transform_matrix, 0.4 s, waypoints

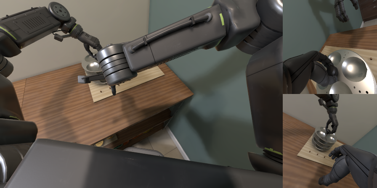R 360 154 183, -6 17 -98, 95 32 0, 64, tips 12 1 105, 18 77 105, 3 77 105, -11 78 102, -23 77 91. L 560 311 157, 0 0 -100, -9 100 0, 26, tips 12 -20 104, 20 -58 105, 5 -58 105, -9 -36 47, -18 -35 43. Base. Camera 123 11 501, 55 7 -83, 13 -99 0
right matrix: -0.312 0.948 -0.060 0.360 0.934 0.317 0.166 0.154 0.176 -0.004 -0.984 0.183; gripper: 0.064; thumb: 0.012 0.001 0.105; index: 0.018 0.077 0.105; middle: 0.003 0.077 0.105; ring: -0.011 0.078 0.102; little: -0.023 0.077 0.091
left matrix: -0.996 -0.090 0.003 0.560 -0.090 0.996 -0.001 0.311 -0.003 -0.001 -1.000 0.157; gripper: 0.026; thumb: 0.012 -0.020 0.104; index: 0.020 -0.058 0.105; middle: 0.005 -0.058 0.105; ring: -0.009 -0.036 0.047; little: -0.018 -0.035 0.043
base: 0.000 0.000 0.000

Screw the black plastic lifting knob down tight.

right matrix: -0.303 0.951 -0.058 0.360 0.936 0.308 0.169 0.154 0.178 -0.003 -0.984 0.183; gripper: 0.065; middle: 0.003 0.078 0.105; ring: -0.010 0.078 0.102; little: -0.023 0.079 0.090
left matrix: -0.866 -0.501 0.000 0.560 -0.501 0.866 0.000 0.312 0.000 0.000 -1.000 0.157; gripper: 0.032; thumb: 0.012 -0.016 0.104; index: 0.020 -0.062 0.105; middle: 0.005 -0.060 0.105
